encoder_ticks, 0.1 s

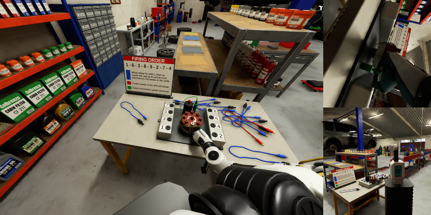R joints -60 64 121 -53 -58 52, 275 -462 67, 31 -83 -46, 94 35 0, 9, tips 17 30 106, 18 63 107, 7 44 65, -10 41 58, -22 41 53. Torso joints 365. Base. Head -30 42. Camera 74 -47 651, 63 -37 -69, -50 -87 1
1369,2772,3423,1444,1388,2637,9,17,30,106,18,63,107,7,44,65,-10,41,58,-22,41,53,365,0,0,2048,1707,2527

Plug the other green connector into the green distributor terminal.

1369,2772,3424,1445,1388,2637,8,17,32,106,18,62,108,6,44,73,-10,40,65,-21,39,57,365,0,0,2048,1707,2527
